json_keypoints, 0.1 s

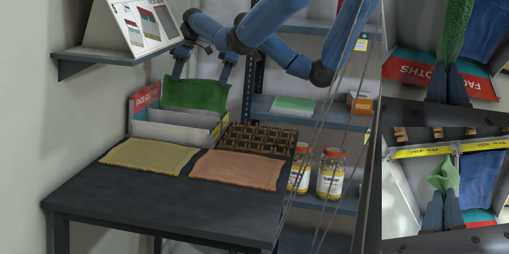R 519 -94 1008, 24 12 -96, -45 89 0, 7. L 674 -15 1010, 22 11 -97, -46 89 -1, 7. Base. Camera -458 1454 1395, 56 -78 -30, -80 -59 6
{"right": {"points": [490.0, -108.6, 1123.8, 525.4, -106.0, 1008.4, 513.2, -82.2, 1008.3]}, "left": {"points": [647.1, -27.4, 1126.2, 667.8, -2.7, 1009.9, 680.1, -26.6, 1010.1]}, "base": [0.0, 0.0, 0.000]}

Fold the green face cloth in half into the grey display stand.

{"right": {"points": [515.0, -94.9, 1112.6, 550.0, -94.5, 997.2, 540.6, -71.6, 997.0]}, "left": {"points": [677.9, -27.3, 1114.5, 701.5, -3.7, 998.5, 711.3, -27.5, 998.5]}, "base": [0.0, -0.1, 0.000]}
